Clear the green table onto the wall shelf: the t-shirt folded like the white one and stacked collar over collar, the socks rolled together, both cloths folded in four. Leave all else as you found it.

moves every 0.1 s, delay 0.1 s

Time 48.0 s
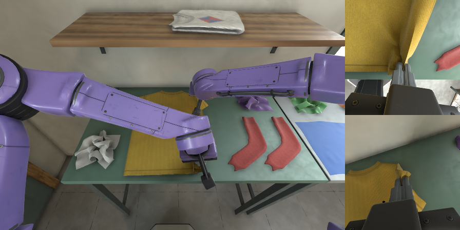C548 R530607377506571571600501491003e585533289 L525619303526595515597474500004e431538295 E500548

R474499499503487496500 L490500500502500492500
R475501500501487494500 L491501500502499492500
R475503501499487493500 L491502500501499492500
R475505501498487492500 L492502500501499492500
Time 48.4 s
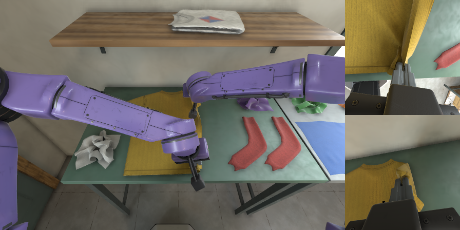C548 R521606377499568573600496504003e582533291 L522619304534592518594466499004e424540294 E500548

R475506501498487492500 L492502500501499492500
R475507501498487492500 L492503500501500492500
R476508501498487492500e487509509 L492504500501500492500
R477509500497488492500e488509509 L493504499501500493500
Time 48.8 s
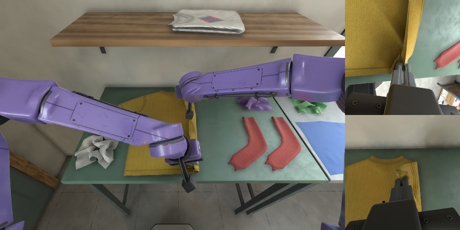C548 R514608377495570571598488518003e577535293 L520620304541589519591458500004e417542293 E500548

R484507500498491495500 L495503499501500495500
R490504500
R496501500500498499500
hold
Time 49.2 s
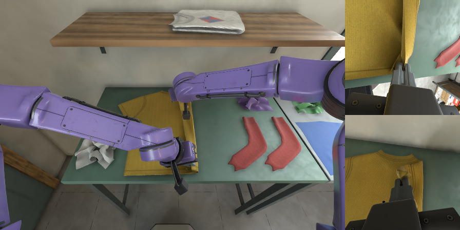C549 R509610377493572569595483527003e575537294 L518621303546587520589453499004e415544293 E500548

hold
hold
hold
hold
